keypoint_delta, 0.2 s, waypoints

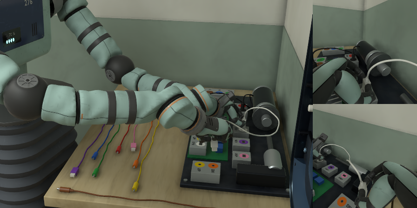R 145 508 940, 9 85 53, 100 -8 -3, 6, tips 14 26 90, 15 50 92, 5 38 53. L 271 582 1193, 74 67 -9, -14 3 -99, 5, tips 16 -26 90, 15 -50 92, 6 -38 53. Base. Camera 1484, 0 40 92, 100 -1 0

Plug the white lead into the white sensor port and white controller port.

R500500500506500500495501500t501508496i501492496m500500500 L498507499503499506501499496t503473481i507525478m500500501 B500500500
